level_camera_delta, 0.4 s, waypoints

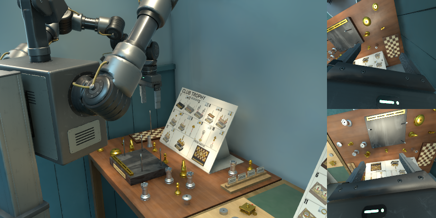R -69 376 1298, 0 100 0, -56 0 83, 96. L -208 363 1572, 0 100 0, 9 0 100, 110. Base. Camera 674, -1 30 95, 100 4 0

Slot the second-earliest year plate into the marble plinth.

R550533471500560500489 L501500500500500500500 B500500500
